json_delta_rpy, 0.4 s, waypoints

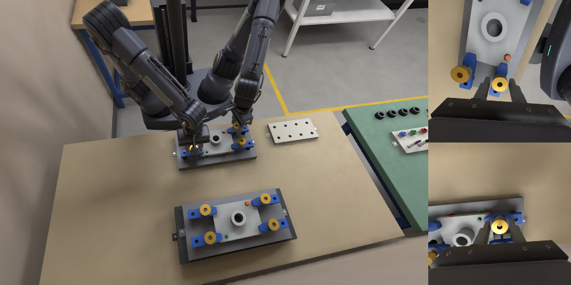R 388 -60 99, -1 0 -100, -15 -99 1, 41. L 339 146 99, 0 0 -100, -100 -6 0, 41. Base. Camera 769 -155 833, -45 21 -87, 34 94 6

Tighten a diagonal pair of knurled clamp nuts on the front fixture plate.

{"right": {"position": {"x": 0.0, "y": 0.1, "z": 0.8}, "rotation": {"roll": 0.1, "pitch": 0.1, "yaw": 47.2}}, "left": {"position": {"x": 0.1, "y": -0.3, "z": -0.2}, "rotation": {"roll": -0.1, "pitch": 0.1, "yaw": 47.3}}, "base": {"forward": 0.1, "left": -0.1, "turn_left": 0.0}}
